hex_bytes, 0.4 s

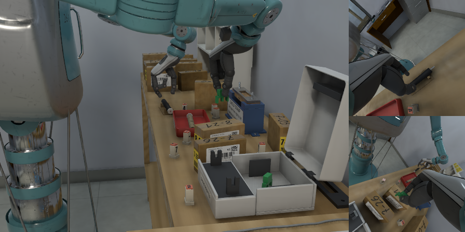R 110 229 918, 0 100 0, -47 0 88, 0, tips 15 36 124, 16 58 125, 7 45 63. L -36 352 1387, 17 98 3, 96 -18 20, 18, tips 15 -23 124, 15 -70 126, 7 -43 74. Base. Camera 422, 0 30 95, 100 2 0

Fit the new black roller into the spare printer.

800800800800800800FFF8008008008008008008008008007FC7BC9B9800800800E277FE7CA8008028567F4800800800800800800
